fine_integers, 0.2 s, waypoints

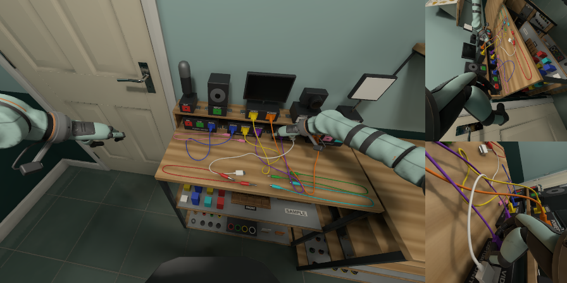R 614 -297 854, 43 -9 -90, 20 98 0, 9, tips 14 24 90, 15 53 92, 5 37 53. L 437 291 1027, 40 17 -90, -37 93 0, 15, tips 14 -20 90, 14 -59 92, 5 -37 62. Base. Head 0 41. Camera 142 0 1365, 66 0 -75, 0 -100 0
61414,-29658,85390,2675,26757,-661,863,1397,2410,8960,1525,5323,9153,521,3742,5295,43709,29147,102724,-5129,26466,1207,1500,1413,-2021,9042,1417,-5890,9188,534,-3671,6221,0,0,0,2,7213

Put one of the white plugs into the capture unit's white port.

61424,-29664,85392,2676,26756,-667,1500,1395,2027,8954,1418,5726,9110,521,3742,5795,43717,29158,102721,-5127,26465,1215,1543,1407,-2001,9042,1414,-5896,9183,535,-3693,6203,13,-4,3,6,7209
